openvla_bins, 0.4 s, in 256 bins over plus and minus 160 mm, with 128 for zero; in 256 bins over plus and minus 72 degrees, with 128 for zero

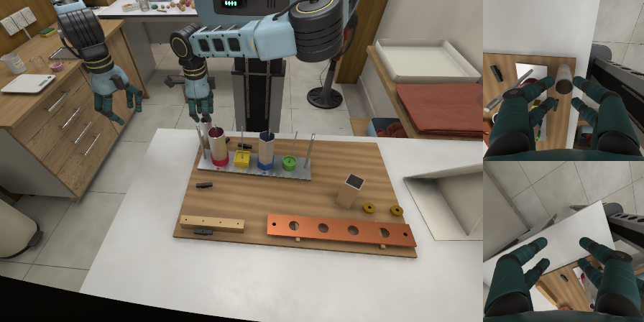R -326 -137 677, 4 64 77, 55 -66 52, 45, tips 19 -31 131, 19 31 131, -19 30 131, -19 -30 131. L -117 -146 753, 5 65 76, 6 -76 65, 25, tips 19 20 131, 19 -21 131, -19 -21 131, -19 20 131. Base. Camera 608, -4 -65 -76

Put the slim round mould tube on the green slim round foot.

128 128 128 128 128 128 103 128 128 128 128 128 128 128 128 128 128 128 128 128 131 132 128 128 128 58 128 128 128 128 128 128 128 128 128 128 128 128 128 128 128
